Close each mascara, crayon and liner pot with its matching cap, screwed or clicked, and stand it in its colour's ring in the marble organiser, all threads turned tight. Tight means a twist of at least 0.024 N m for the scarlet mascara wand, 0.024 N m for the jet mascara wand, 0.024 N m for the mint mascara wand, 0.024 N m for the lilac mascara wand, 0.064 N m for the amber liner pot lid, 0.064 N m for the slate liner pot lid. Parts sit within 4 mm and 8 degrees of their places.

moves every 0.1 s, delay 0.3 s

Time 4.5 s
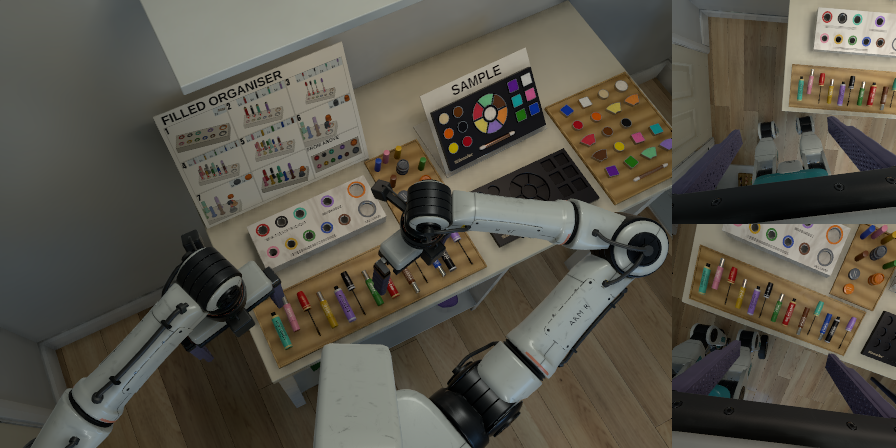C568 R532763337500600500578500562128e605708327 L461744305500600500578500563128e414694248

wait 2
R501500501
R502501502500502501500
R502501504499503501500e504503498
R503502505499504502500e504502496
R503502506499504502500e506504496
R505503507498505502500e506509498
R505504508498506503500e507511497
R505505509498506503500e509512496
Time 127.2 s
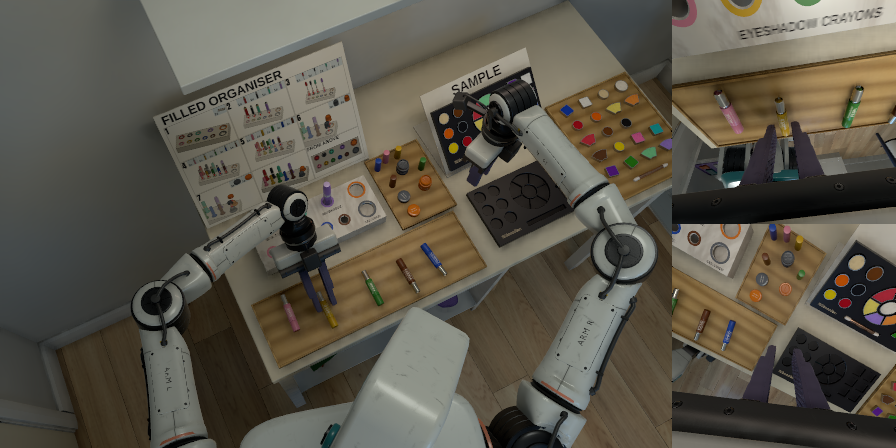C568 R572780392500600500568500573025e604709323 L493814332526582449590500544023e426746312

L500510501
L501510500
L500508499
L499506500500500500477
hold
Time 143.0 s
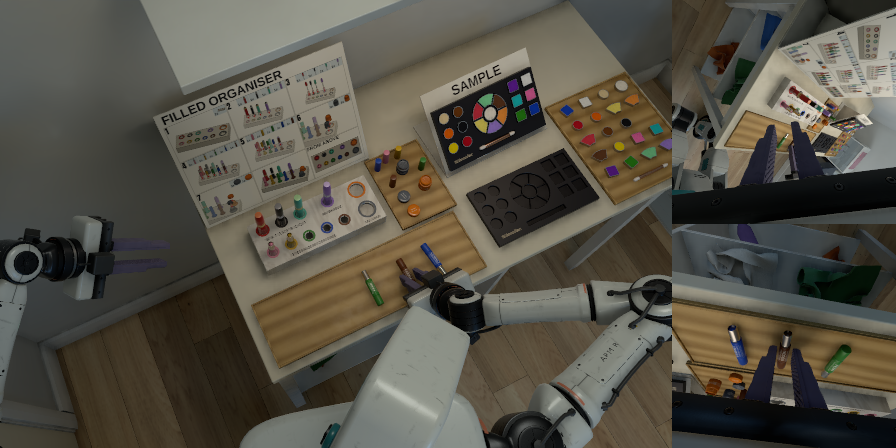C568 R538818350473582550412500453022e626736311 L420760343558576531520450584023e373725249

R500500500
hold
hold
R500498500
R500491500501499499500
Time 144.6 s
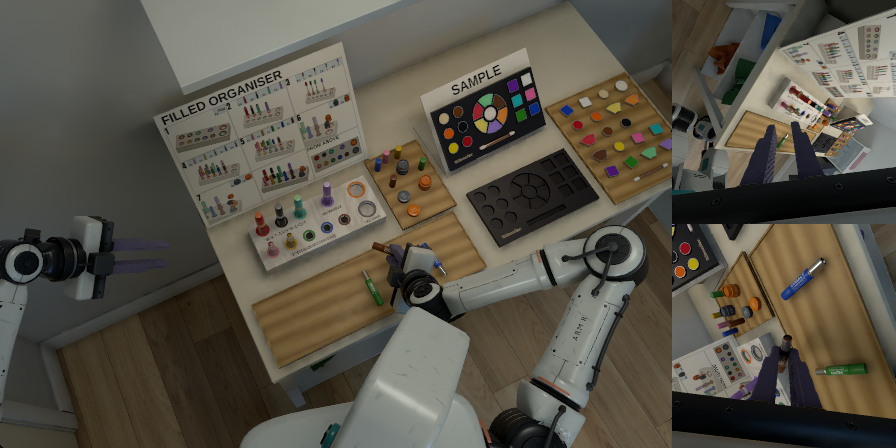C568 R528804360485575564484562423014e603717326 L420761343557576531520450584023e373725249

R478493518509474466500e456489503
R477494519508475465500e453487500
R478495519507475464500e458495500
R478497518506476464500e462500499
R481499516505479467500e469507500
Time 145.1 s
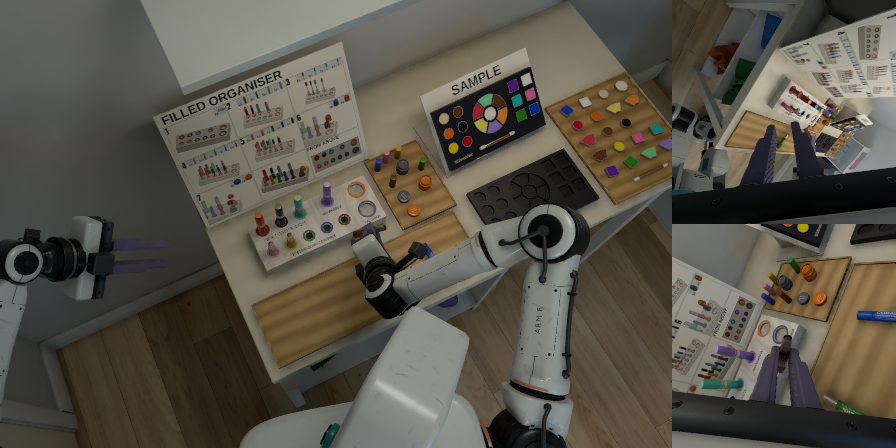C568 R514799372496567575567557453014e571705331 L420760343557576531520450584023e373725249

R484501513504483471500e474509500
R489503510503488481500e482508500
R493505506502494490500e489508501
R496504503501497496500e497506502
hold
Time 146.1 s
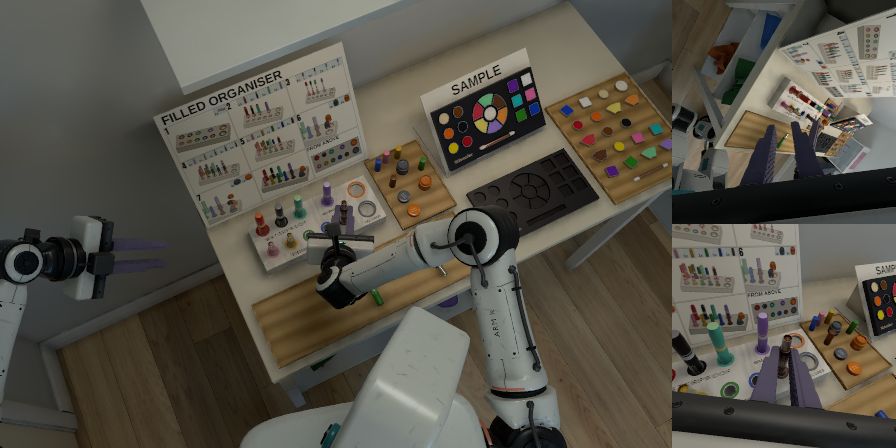C568 R503800382505557582600500494014e554710331 L420760343558576531520450584023e373725249

R500511500
R500513500
R500514500
R500513499
R500511499
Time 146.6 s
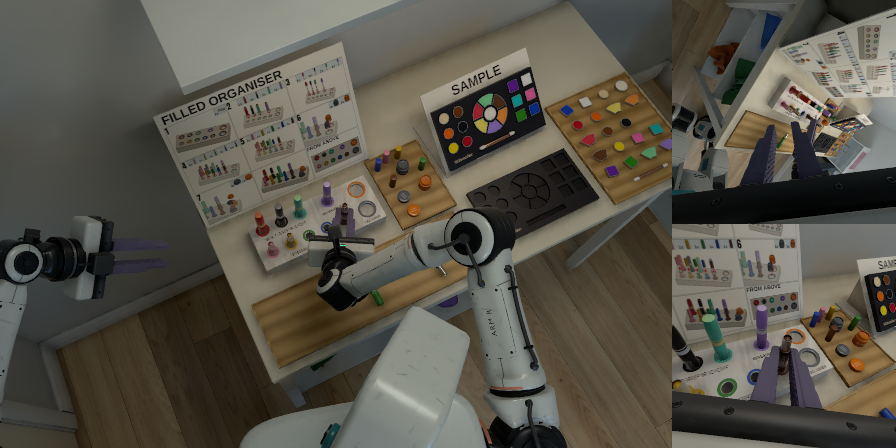C568 R503804382505557582600500493014e553712332 L420760343558576531520450584023e373725249

R500507500
R500504500500500500510
R500502500500500500508
hold
hold
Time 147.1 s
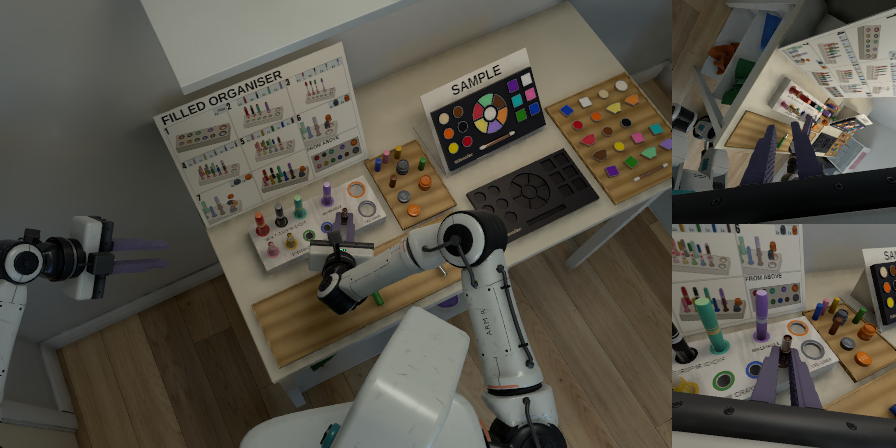C568 R503810382505557582600500494014e551717333 L420760343558576531520450584023e373725249

hold
hold
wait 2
R500495492
R500490484498500499500
R503491480489499494500 L500500500
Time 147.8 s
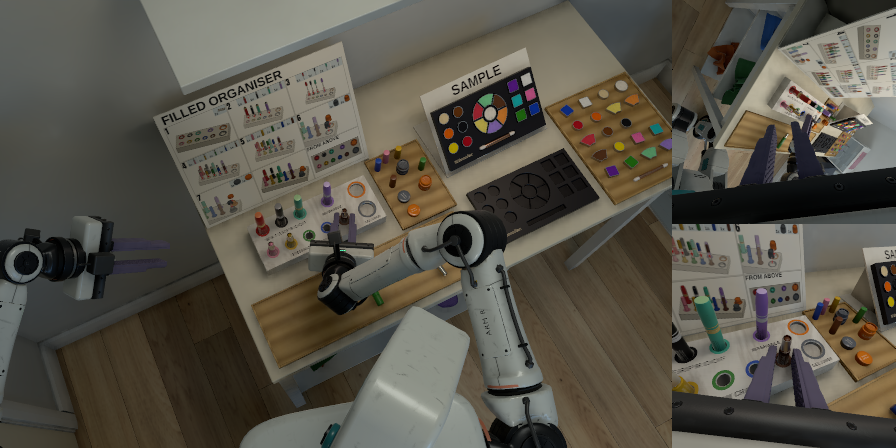C568 R503810382505557582600500494022e551717333 L420760343558576531520450584023e373725249

R505496478478498489500
R508501476470497487500
R510503476467496488500
R511504476465495490500
R511504476465494491500
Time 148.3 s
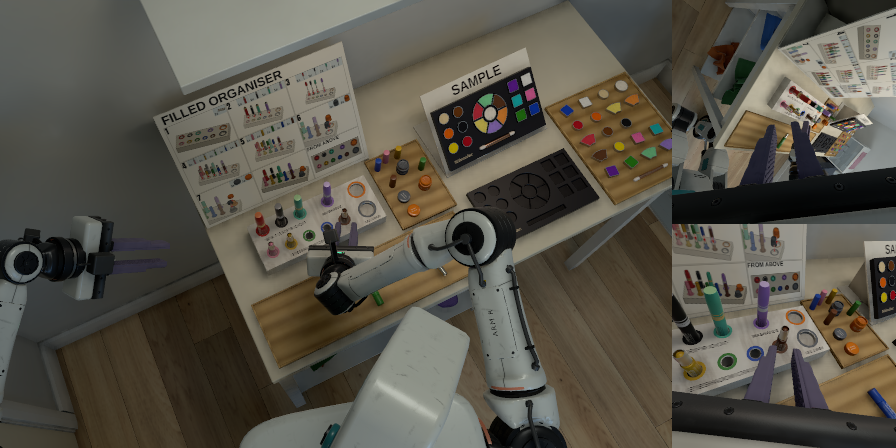C568 R505807372511573567599488497022e556708331 L420760343558576531520450584023e373725249

R511505476466494493500
R511504476468493495500
R511504478470493496500
R510504480472494497500
R509503482473495499500
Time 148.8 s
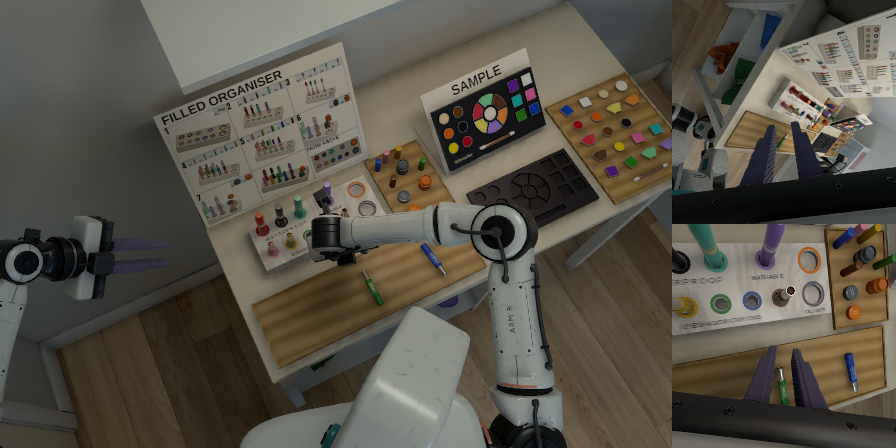C568 R511809359522597512595476521022e563715334 L420760343558576531520450584023e373725249

R508503483475495500500
R507505485477496501500
R506506487480497501500
R505507491486497501500
R503508494492498501500
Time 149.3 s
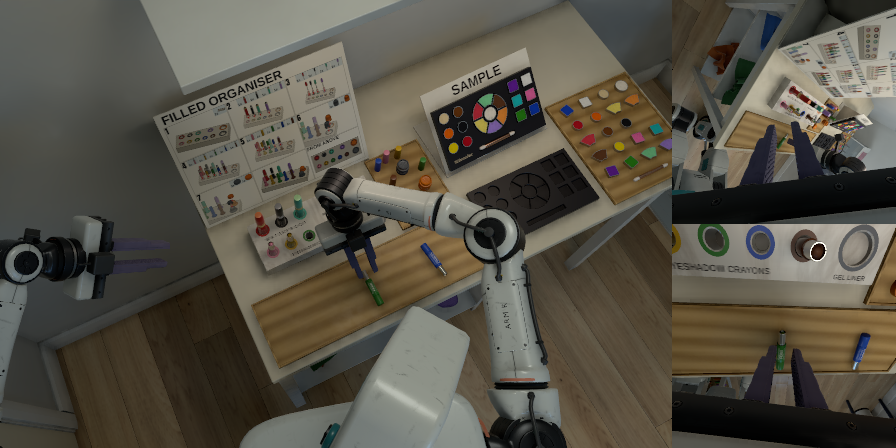C568 R515810349525591468591489539022e561726336 L420760343557576531520450584023e373725249

R502505497
R501502499
hold
hold
R500504501
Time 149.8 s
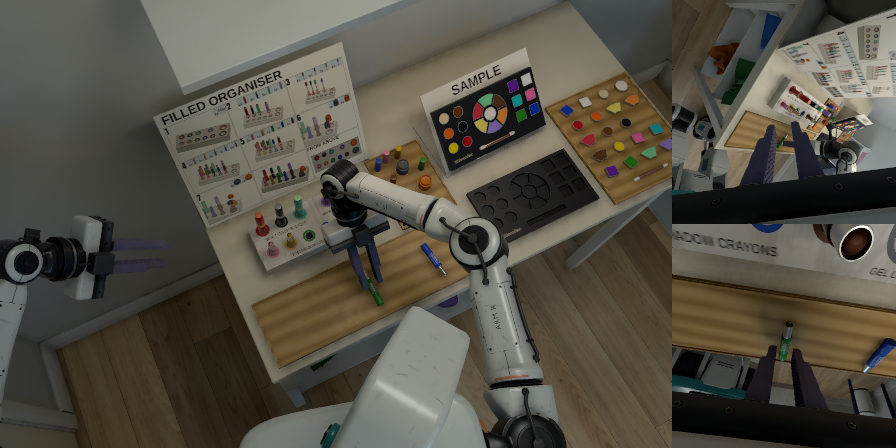C568 R518814344525582448590501544022e558735336 L420760343557576531520450584023e373725249

R500509501
R500511500
R500510500
R500508500
R500506500500499500477
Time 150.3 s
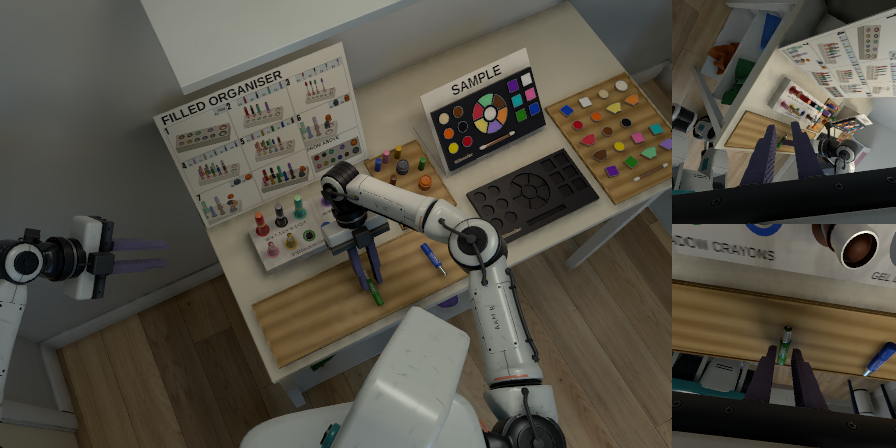C568 R518816345525582449590500544022e558737336 L420760343558576531520450584023e373725249

hold
hold
hold
hold
hold
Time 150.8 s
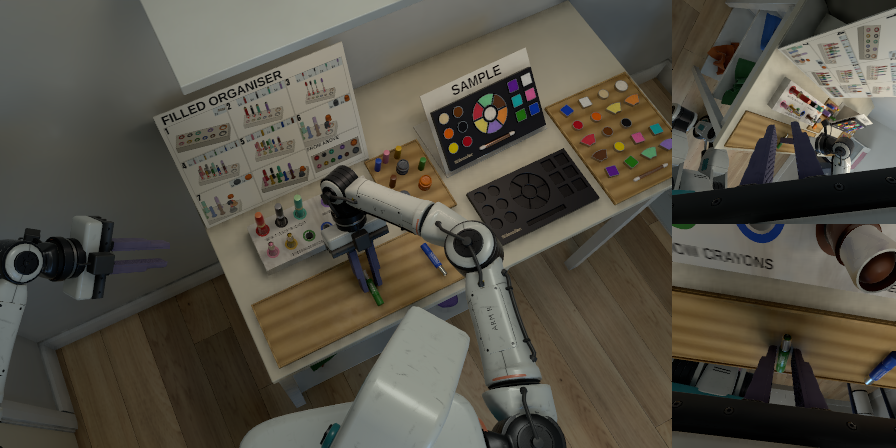C568 R518820345525582449589500545019e557739336 L420760343558576531520450584023e373725249

R500498500
R499491500
R499483501502501500500
R498480503508501500500
R496481506513501501500
R492482508516502502500e513469499
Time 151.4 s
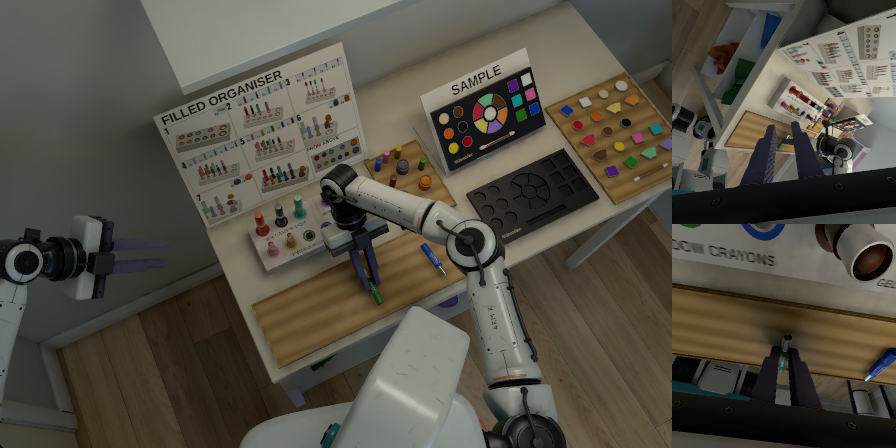C568 R517816345525583450590500544014e558736336 L420760343558576531520450584023e373725249

R489484510519503502500e510467497
R485485513522503503500
R482485516525504504500
R478486518528504506500
R475487520531504507500
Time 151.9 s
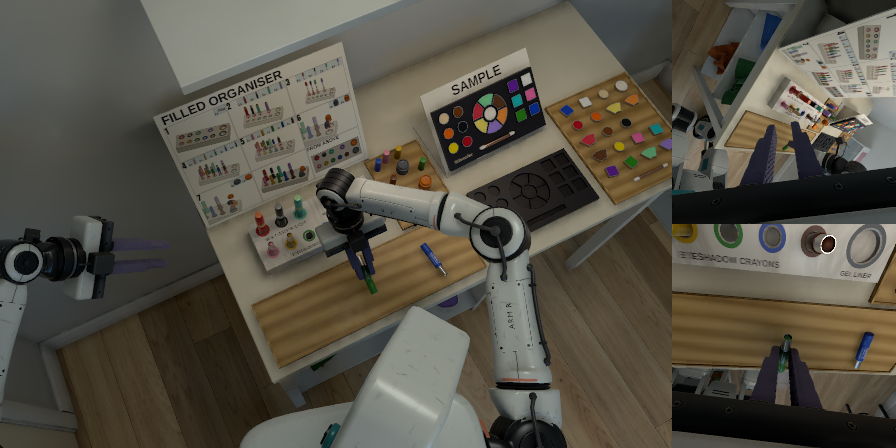C568 R512806350521596480592488538014e564720336 L420760343558576531520450584023e373725249

R472488523534505509500
R469489525536506512500
R468491525536505513500
R469492523535504514500
R472496519531503514500
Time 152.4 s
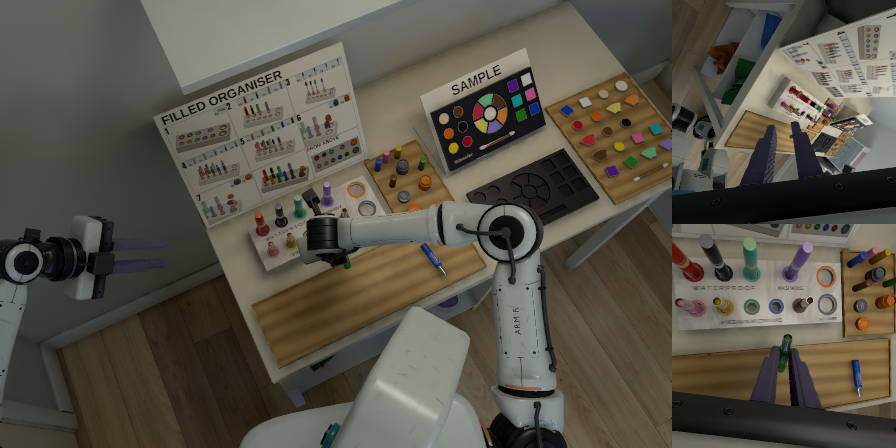C568 R500800361509594532596483522014e563707332 L420760343558576531520450584023e373725249

R477500516526502513500
R484505511518501509500
R491507506509500504500
R497505503503500501500
hold
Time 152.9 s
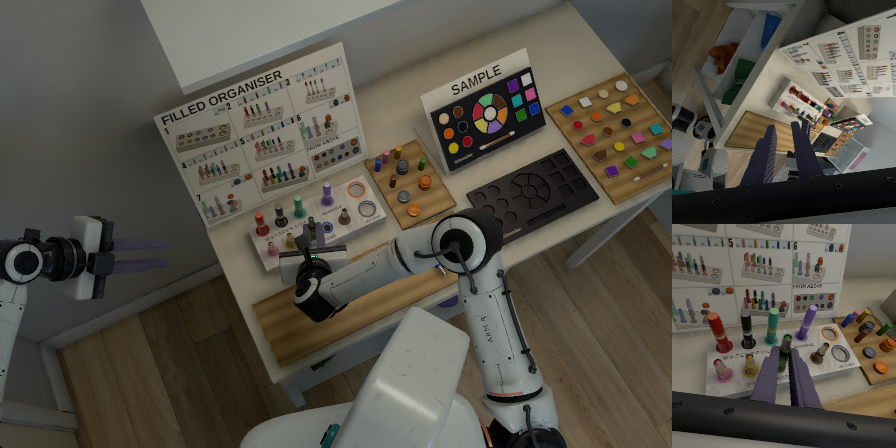C568 R484798371492560580599499511014e544707328 L420760343557576531520450584023e373725249

hold
R500500500500500500500
R500501500
R500503500
R500505500
R500509499
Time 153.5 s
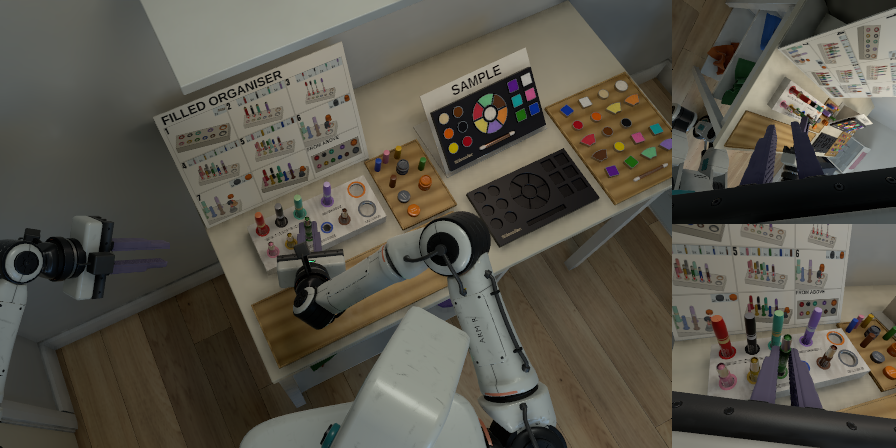C568 R483800372491558581599500511014e543709328 L420760343558576531520450584023e373725249

R500511499e500513504
R500513500e504519507
R501515500e502518506
R500513500
R500511500
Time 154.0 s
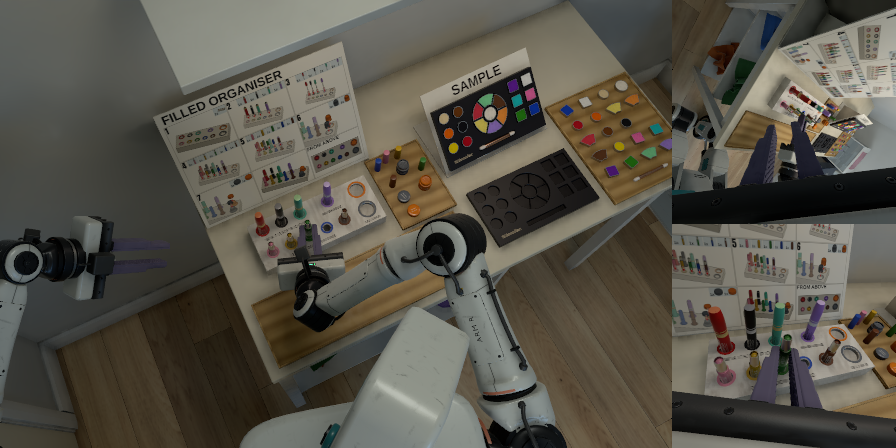C568 R483804372492557581599500511014e542713329 L420761343558576531520450584023e373725249

R500508500
R500504500500500500510
R500501500500500500508
hold
hold
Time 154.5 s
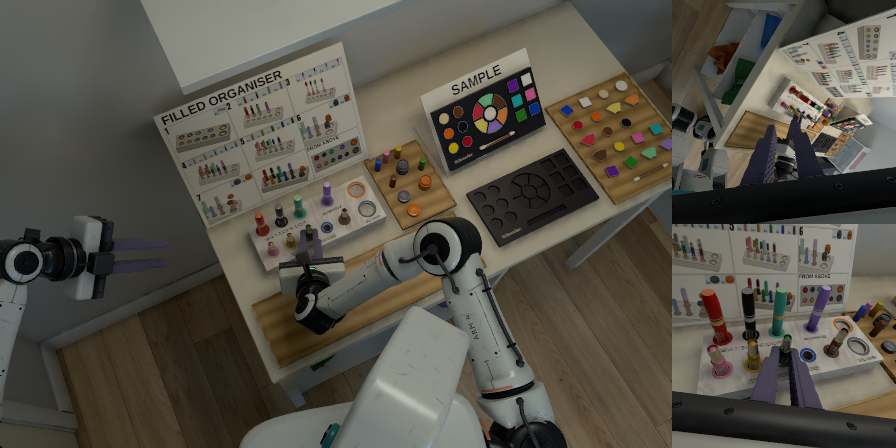C568 R483810372491558581599500511014e542719331 L420760343558576531520450584023e373725249

R500500500
hold
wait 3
R501494491
R503489483500501502500
R509489483496509514500
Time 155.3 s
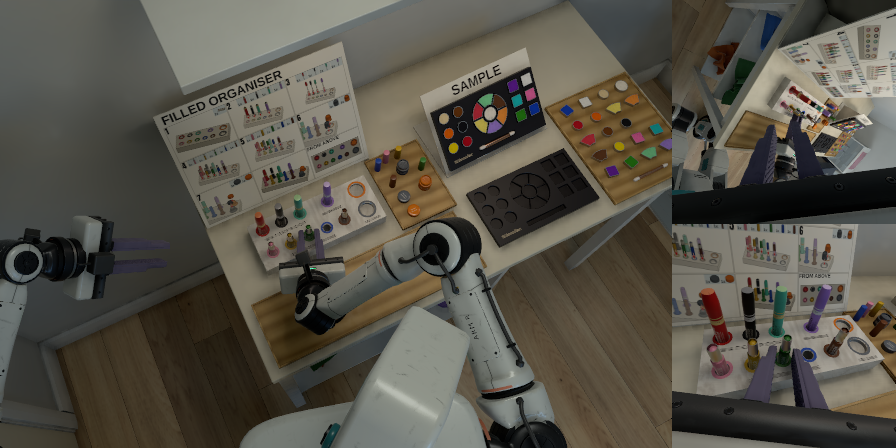C568 R483810372491558581599500511022e542719331 L420760343558576531520450584023e373725249

R516492487492517527500
R523496491490521532500
R528498494489522533500
R530499495489522531500
R531500496489522529500
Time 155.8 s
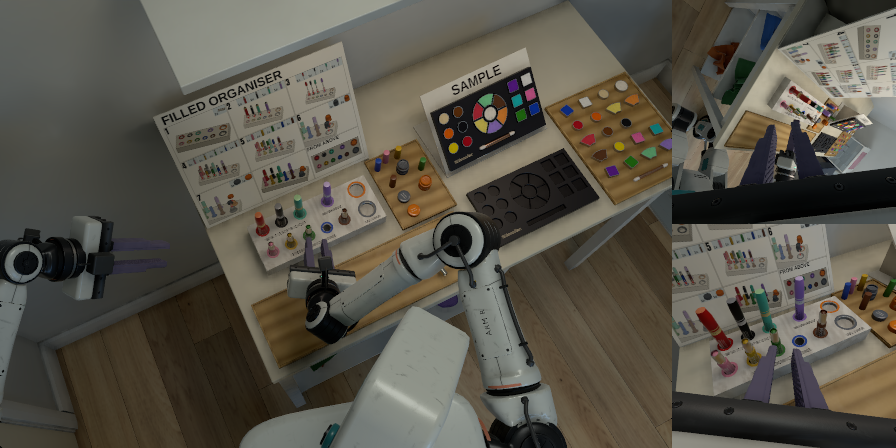C568 R489805365489561578596527492022e549718333 L420760343558576531520450584023e373725249

R531501497490522527500
R531502497490521526500
R531501498489521525500
R532501498489521524500
R532502498489521523500e548510481
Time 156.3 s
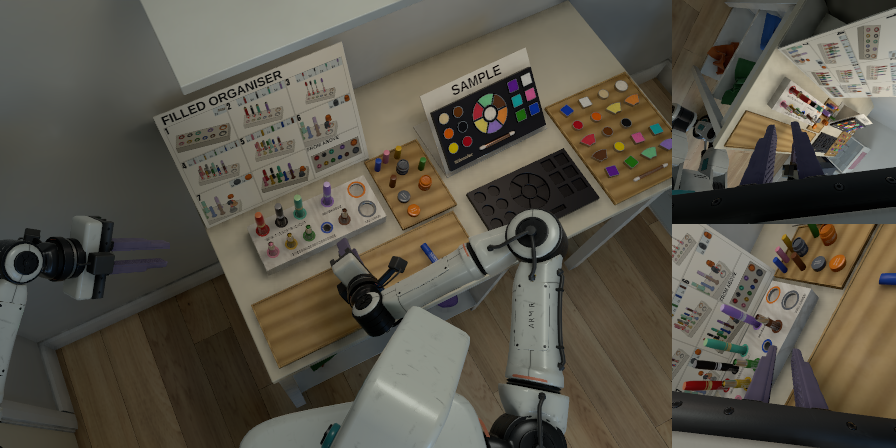C568 R506805362483569571554566449022e579726336 L420760343558576531520450584023e373725249

R531503498488521523500
R531503498488522522500
R533504498487523522500
R533504498487524522500
R534505498486525522500
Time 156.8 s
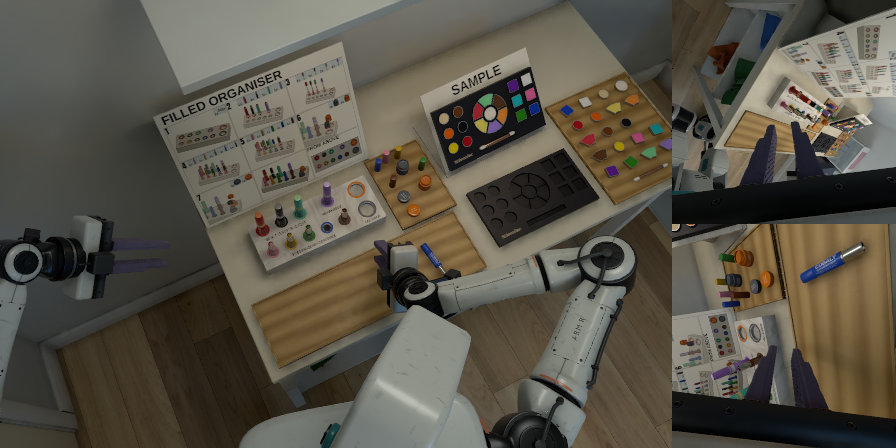C568 R525806361477575562489561422022e612734323 L420760343558576531520450584023e373724248

R536506498485526522500
R536507498484527522500
R532508499485525520500
R526509500487521516500
R518510499492514510500
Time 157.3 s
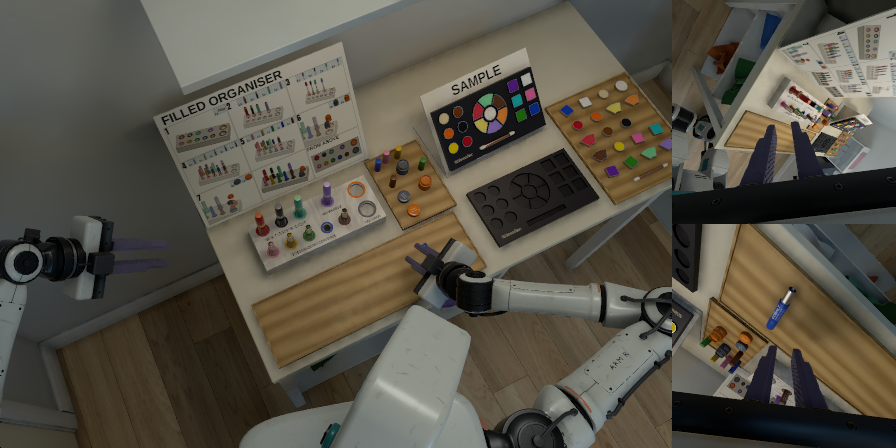C568 R545809359472580553432522430022e633737301 L420760343558576531520450584023e373724249

R511510499496507504500
R506506500
hold
R500500500
hold
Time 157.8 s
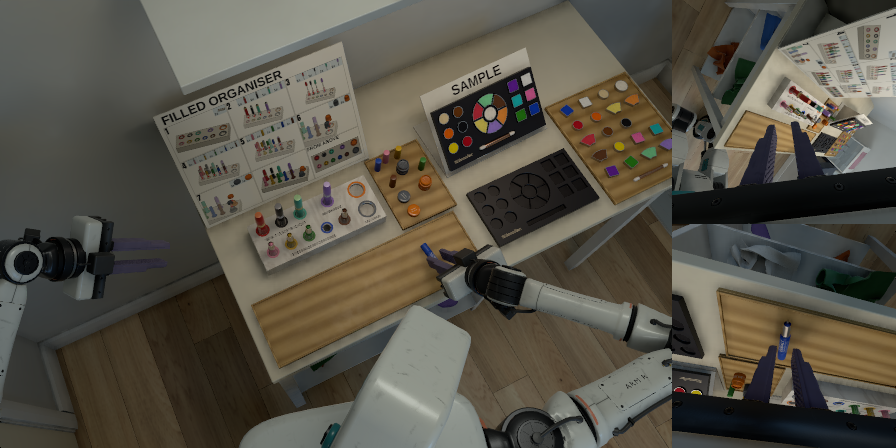C568 R554814359469582548415500447022e638738293 L420760343558576531520450584023e373724249

R499501500
R500505500
R500509500500499500500
R500510500
R500510500
R500507500
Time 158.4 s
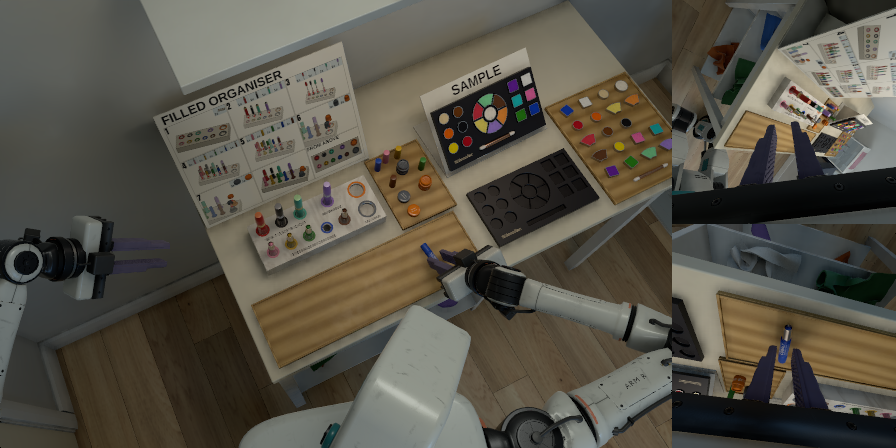C568 R553816359469582548416500446022e638738293 L420760343558576531520450584023e373724249

R500505500500500500477
hold
hold
hold
R500498501
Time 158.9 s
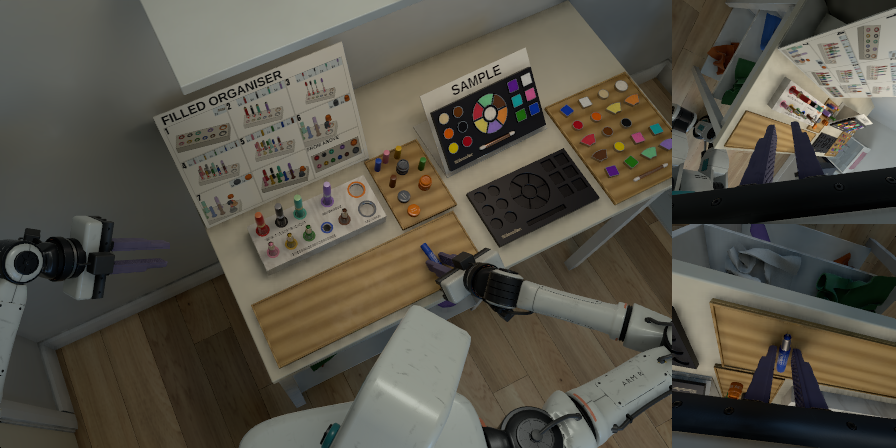C568 R553820359469582548416500446015e637739294 L420760343558576531520450584023e373724249

R500491501501499499500
R499483501503496497500
R492479502509486490500
R485478505515475481500
R476480508518468475500
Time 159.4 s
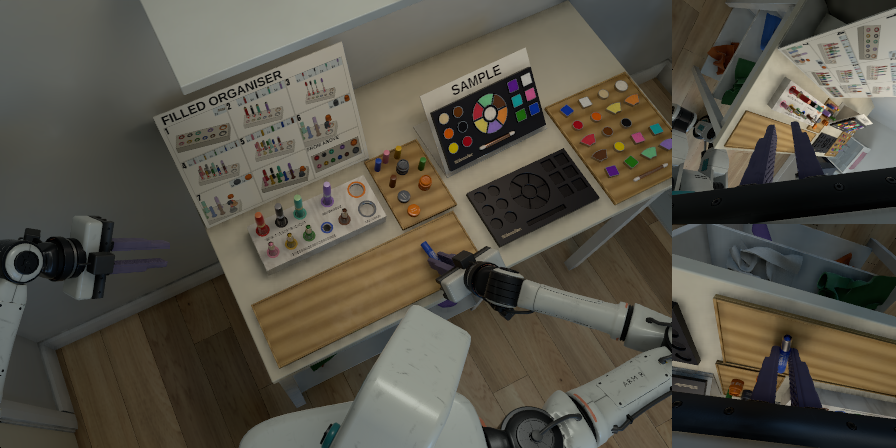C568 R553816359469582549418503443014e638738293 L420760343558576531520450584023e373724249

R469482510519466472500e477495537
R467485510519467471500e471492541
R467488510518469472500e465492540
R467490510516472473500e463491538
R467491509515474473500e461490535
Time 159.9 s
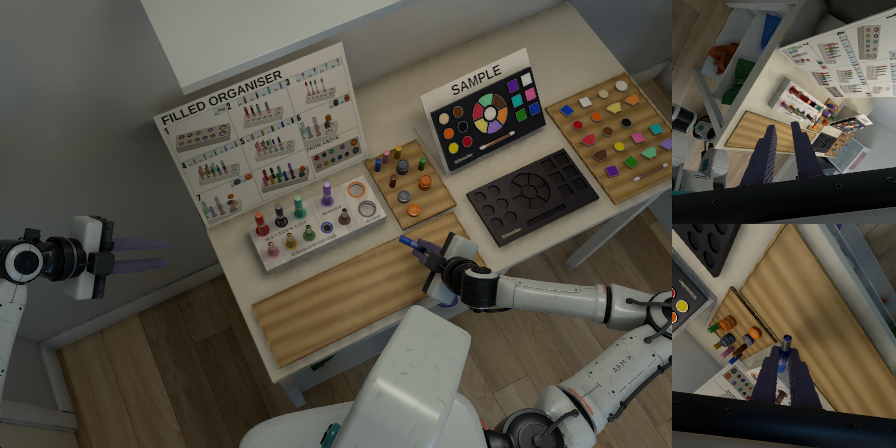C568 R542806363475577558466549420014e631737304 L420760343557576531520450584023e373724249

R468492508514475473500e456486532
R469493509513476473500
R469494509512477473500
R469495509511478473500
R469495508511478472500
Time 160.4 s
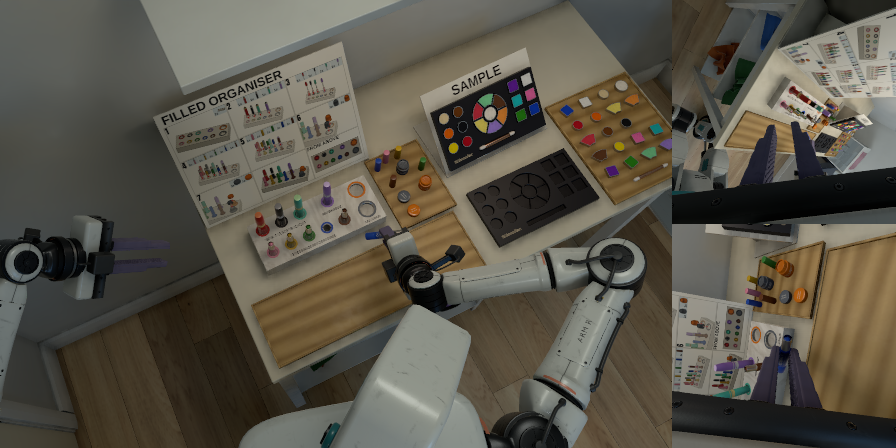C568 R523801368481570569539570440014e610731325 L420760343557576531520450584023e373724249

R469496508511479471500
R470497508510479471500
R470498508509480471500e450482502
R474500507508482473500e452484498
R478501506507485476500e461490497
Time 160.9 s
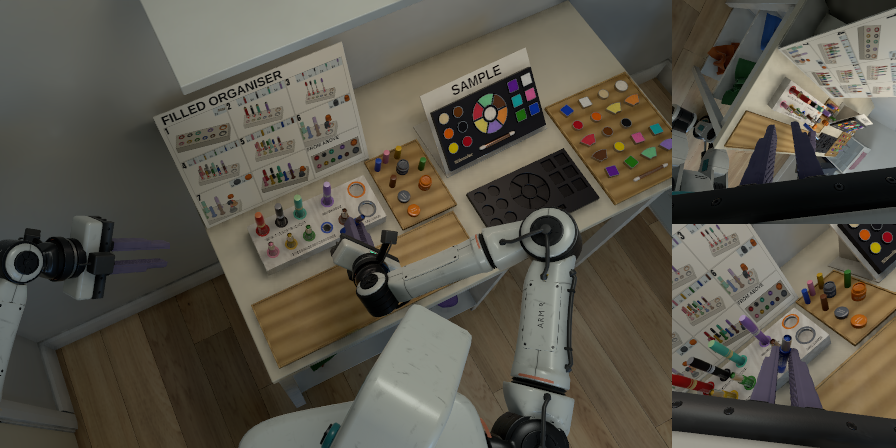C568 R506798373487563577589542481014e583722335 L420760343557576531520450584023e373723248

R484503504505491484500
R490505502503495492500
R495504500
hold
R500500500
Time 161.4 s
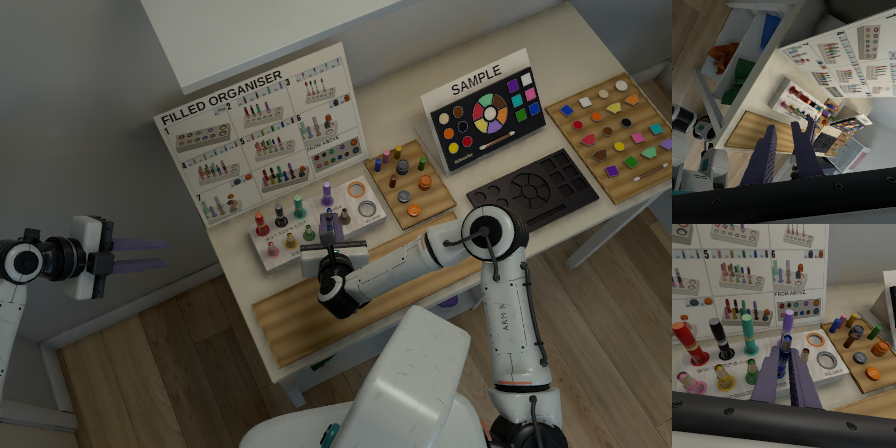C568 R494799377492557582600501509014e560716335 L420760343557576531520450584023e373724249

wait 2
R500502500
R500505500
R500509500
R500512500
R500513500
